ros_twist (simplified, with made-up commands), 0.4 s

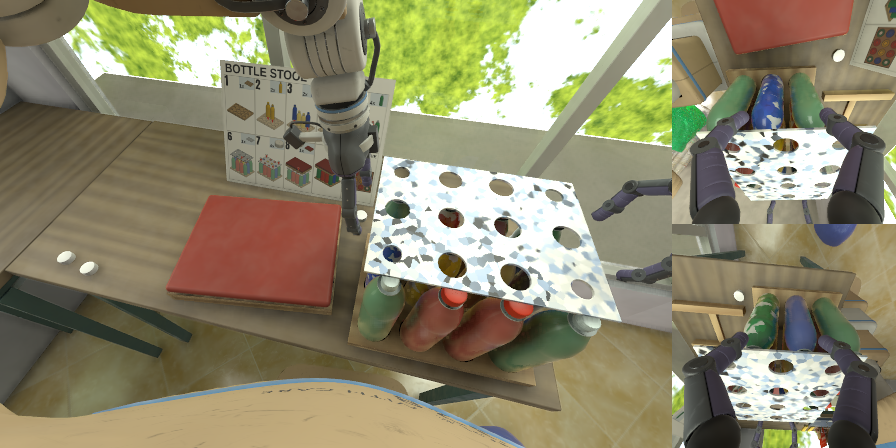R 347 -358 1047, 2 21 -98, -100 6 -1, 83, tips 0 -50 146, 0 49 147. L 379 3 1042, -2 -21 -98, 100 -9 0, 84, tips 0 51 146, 0 -50 147. Base. Head 7 55. Camera 92 6 1385, 57 8 -82, 13 -99 0

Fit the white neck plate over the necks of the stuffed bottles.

right_twist: {linear: {x: -0.002, y: -0.001, z: -0.010}, angular: {x: 0.01, y: 0.02, z: -0.07}}
right_gripper: {position: 0.083}
right_thumb: {thumb_x: 0.000, thumb_y: 0.000, thumb_z: 0.000}
right_index: {index_x: 0.000, index_y: 0.000, index_z: 0.000}
left_twist: {linear: {x: 0.000, y: 0.001, z: 0.000}, angular: {x: 0.00, y: 0.00, z: 0.00}}
left_gripper: {position: 0.085}
left_thumb: {thumb_x: 0.000, thumb_y: 0.000, thumb_z: 0.000}
left_index: {index_x: 0.000, index_y: 0.000, index_z: 0.000}
cmd_vel: {linear: {x: 0.000, y: 0.000}, angular: {z: 0.000}}
head: {pan: 0.00, tilt: 0.00}
